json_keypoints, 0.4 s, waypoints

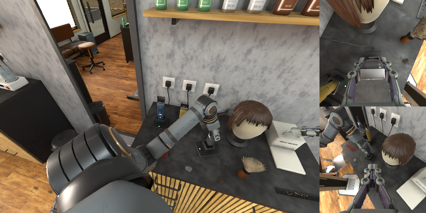R 651 26 334, -15 74 -66, 98 3 -19, 0. L 566 246 146, 38 -18 -91, -43 -90 0, 43. Camera 105 69 710, 42 60 -68, 82 -58 0
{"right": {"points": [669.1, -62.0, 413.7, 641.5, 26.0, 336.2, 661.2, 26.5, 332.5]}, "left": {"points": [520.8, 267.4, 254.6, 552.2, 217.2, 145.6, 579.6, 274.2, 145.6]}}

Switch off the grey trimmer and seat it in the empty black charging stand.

{"right": {"points": [668.9, -61.9, 413.9, 641.4, 26.0, 336.4, 661.1, 26.6, 332.6]}, "left": {"points": [520.7, 266.3, 247.2, 554.3, 220.3, 138.2, 577.5, 268.7, 138.2]}}
